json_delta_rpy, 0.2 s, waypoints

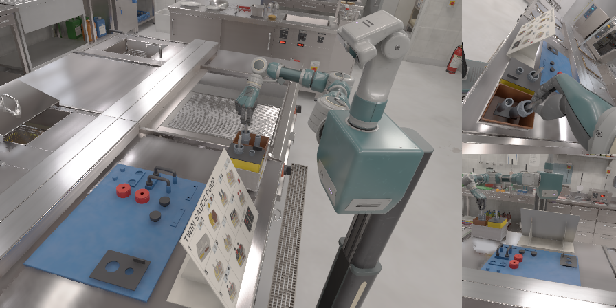R 228 -529 219, 0 2 -100, 54 84 1, 1, tips 15 38 124, 24 52 125, 6 56 126, -10 43 56, -22 41 51. Base. Camera 471 681 892, -13 -82 -57, -99 10 8

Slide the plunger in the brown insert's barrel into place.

{"arm": {"position": {"x": 0.1, "y": -1.0, "z": -1.8}, "rotation": {"roll": 0.4, "pitch": 0.3, "yaw": 1.3}, "grip": 0.00, "thumb": {"thumb_x": -0.7, "thumb_y": 11.0, "thumb_z": -3.8}, "index": {"index_x": -1.0, "index_y": -3.7, "index_z": -1.7}, "middle": {"middle_x": -0.2, "middle_y": -7.9, "middle_z": -3.4}, "ring": {"ring_x": 0.3, "ring_y": 0.4, "ring_z": -0.5}, "little": {"little_x": 0.4, "little_y": 0.0, "little_z": 0.3}}, "base": {"forward": -0.1, "left": 0.0, "turn_left": 0.0}}
